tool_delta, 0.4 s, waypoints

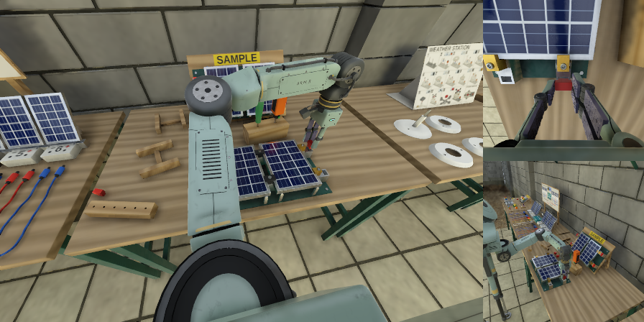R 267 405 459, 0 100 0, -20 0 98, 29. Base. Head -11 49. Camera 1340, 0 75 66, 100 0 0

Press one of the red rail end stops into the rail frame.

R500500509500500500491 B500500500
